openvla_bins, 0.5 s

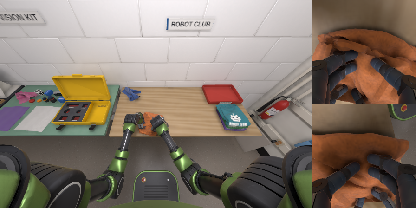R -16 203 891, -23 60 77, -34 69 -64, 11, tips 0 -15 144, 12 13 146, -12 13 146. L -109 180 910, 23 59 77, 4 -80 60, 20, tips 0 19 146, 12 -18 147, -12 -18 147. Base. Head 0 52. Camera 856, 0 -61 -79

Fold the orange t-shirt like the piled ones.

125 137 120 133 113 108 24 128 128 128 128 128 128 128 128 128 124 146 115 121 113 108 42 128 127 128 128 128 128 128 128 128 128 128 128 128 128
